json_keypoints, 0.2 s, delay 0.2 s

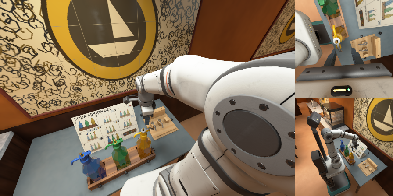R 362 30 1115, 1 0 -100, 100 -6 1, 46. Base. Camera 4 126 1578, 73 -21 -65, -28 -96 0
{"arm": {"points": [360.9, 29.7, 1235.1, 329.5, 32.1, 1114.8, 395.2, 27.9, 1115.5]}, "base": [0.0, 0.0, 0.000]}

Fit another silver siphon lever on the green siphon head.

{"arm": {"points": [401.5, -5.7, 1230.1, 371.3, 4.4, 1109.8, 433.8, -16.3, 1110.3]}, "base": [-0.1, 0.0, 0.000]}
